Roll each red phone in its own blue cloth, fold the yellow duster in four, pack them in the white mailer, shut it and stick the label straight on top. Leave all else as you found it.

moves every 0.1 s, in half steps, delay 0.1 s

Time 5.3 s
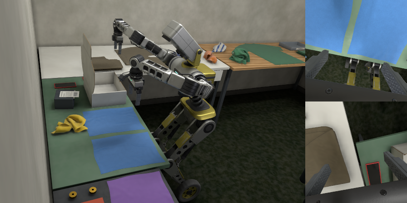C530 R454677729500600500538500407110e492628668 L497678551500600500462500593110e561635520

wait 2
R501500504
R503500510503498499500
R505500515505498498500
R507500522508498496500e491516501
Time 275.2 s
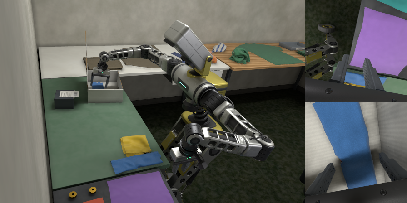C530 R432717651486599492404484477092e510652671 L550689435494598516407500462031e623652439

R518458498501500492500
R524442498501500490503
R529432497502500488500
R529430496503502486500
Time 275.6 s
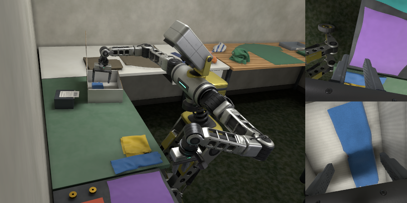C530 R437706651492599493403491476095e511650672 L550689435494598516407500462031e623652439

R533436486502504488500
R536448470503508491500
R540466448503514492500
R543482428499520496503
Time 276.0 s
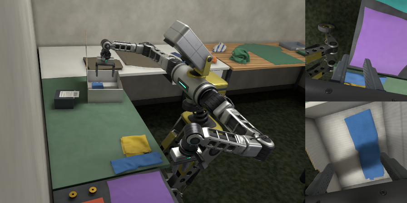C530 R444694646500600495402499481095e512649673 L550689435494598516407500462031e623652439

R547492415499524497500
R549496409500528500500
R548498407500528500500
R549500405498528499500e483490488 Le500502500
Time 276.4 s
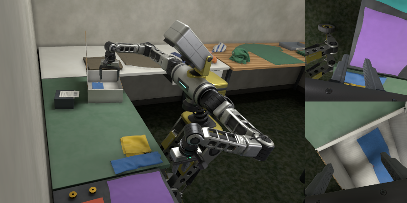C530 R453692630500600495400499497098e512648673 L550689435494598516407500462031e623652439

R549500405498528499500
R548498407498528499500
R550498407499526497500
R548498407500526500503
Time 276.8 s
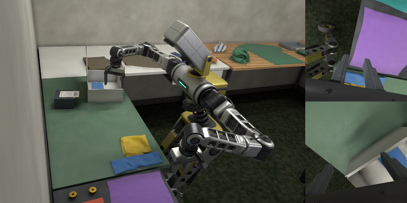C530 R465691607499600495402500520098e507647669 L550689435494599516407500462031e623652439

R546500406500528500500e456482457
R544500405498528499500e453480447 Le503500499
R542500407498528499500
R539504403498526499500
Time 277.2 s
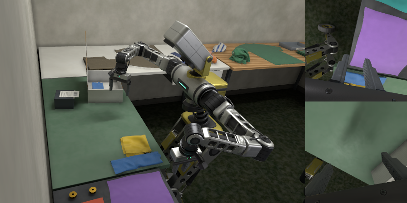C530 R475691586498600496408500540101e497644660 L550689435494598516407500462031e623653439

R535508402498526499500
R535506402500526500500
R535506402500524500500e460484405
R534506399498524499500e468482399
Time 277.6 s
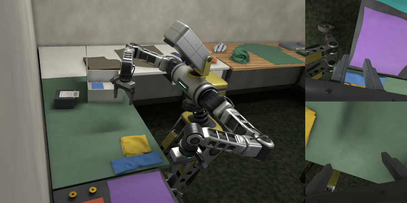C530 R482692568497600496416500555101e486642642 L550689435494599516407500462031e623652439

R533506401498526499500
R535508402498526499500
R535508402500524500500
R535506402500524500500
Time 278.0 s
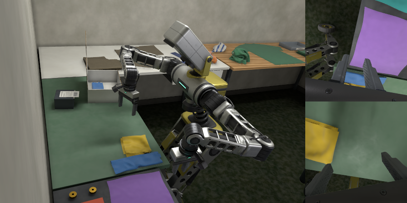C530 R490694543497600497430500571101e480639619 L550689435494599516407500462031e623653439

R535506402498524499500
R533506401497524501500
R533506401499526502500
R535508402500526500500
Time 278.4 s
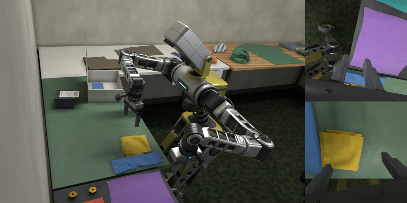C530 R497696521496600497444500583101e481638595 L550689435494599516407500462031e623652439

R534510404498522499500
R532512405497520501500
R529518413499516502500
R524524421500510500500
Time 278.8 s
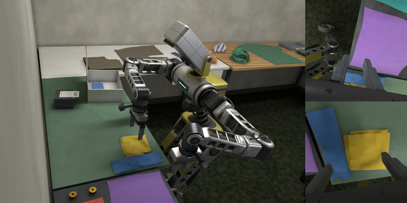C530 R505698500495600498459500591101e489640574 L550689435494599516407500462031e623652439

R520530433
R516534442
R510526459497500501500
R505518474
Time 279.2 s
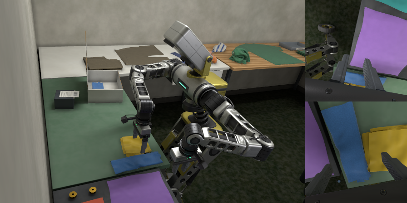C530 R509704486496600499462499593101e499644559 L550689435494599516407500462031e623653439

R500508487
hold
hold
hold
R498526495500500500495
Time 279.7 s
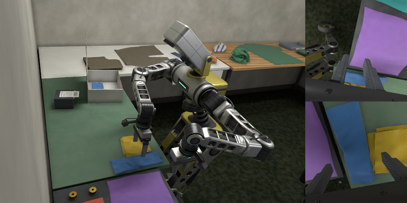C530 R510706484495600498462500593101e502646556 L550689435494598516407500462031e623653439

R497552490
R499558491500500500495
R502552494
R501544496500500500495
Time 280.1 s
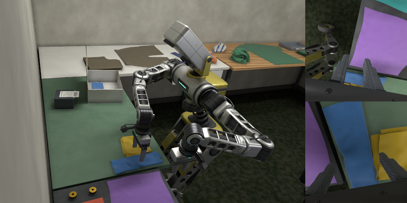C530 R509715482495600498463500593092e504651555 L550689435494598516407500462031e623653439

R501536498
R500528500
R500524500
R500520500e501522503
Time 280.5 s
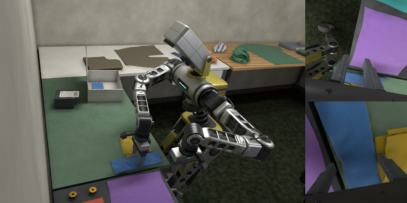C530 R510723482495600498463500593087e505655554 L550689435494598516407500462031e623653439

R500516500e501522503
Re501516503
R500504500500500500495
R499502502
